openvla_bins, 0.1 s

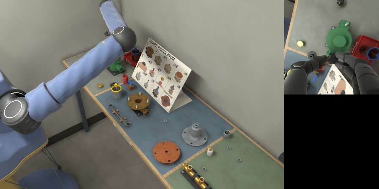R -164 -263 1864, 2 73 68, 59 -56 58, 21, tips 0 -23 175, 15 20 177, -15 21 177. Base. Camera 1233, -2 -73 -68

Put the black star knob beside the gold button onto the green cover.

128 128 128 128 129 129 11 128 128 128 128 128 128 128 128 128 128 128 128
